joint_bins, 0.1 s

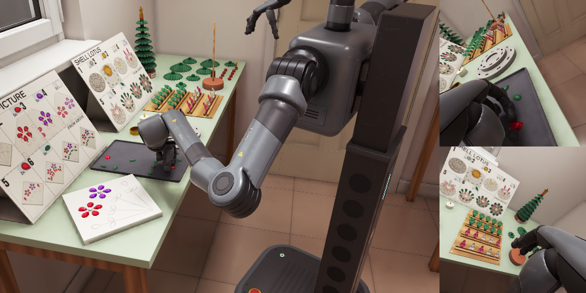R joints 69 131 -55 130 -71 56 -156, 418 -299 1096, 0 1 -100, 100 0 0, 96, tips 17 -13 122, 29 106 123, 6 107 125, -18 107 121. L joints -6 52 -13 123 68 -64 -26, 440 230 762, -6 -4 -100, -56 83 0, 4, tips 17 -31 107, 25 -59 109, 6 -44 67, -13 -41 59. Torso joints 601. Camera -252 1021 1455, 46 -73 -50, -83 -55 3

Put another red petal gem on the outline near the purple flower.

128 128 128 128 128 128 128 255 128 128 128 128 128 128 128 128 128 128 128 128 129 129 129 130 128 127 130 0 127 127 128 128 128 128 128 128 127 128 127 128 128
